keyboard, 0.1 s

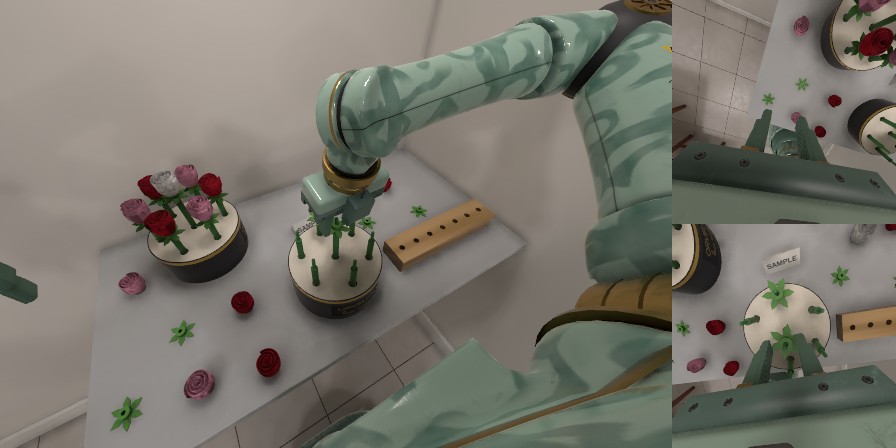R 1 318 277, -12 98 18, 84 1 54, 34. L -337 234 101, -4 100 5, 81 0 59, 34. Base. Camera 508, 0 76 65, 100 0 0

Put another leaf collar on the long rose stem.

R> a1 r1 z7
